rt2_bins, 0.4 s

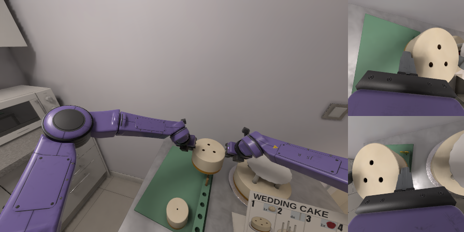R 644 -92 238, 49 26 -83, 17 -96 -20, 0. L 636 94 239, 51 -21 -83, -7 -98 20, 0. Base. Camera 140 28 720, 82 27 -50, 31 -95 0

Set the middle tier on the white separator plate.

0 145 100 142 127 128 134 255 140 99 142 127 128 134 255 128 128 128
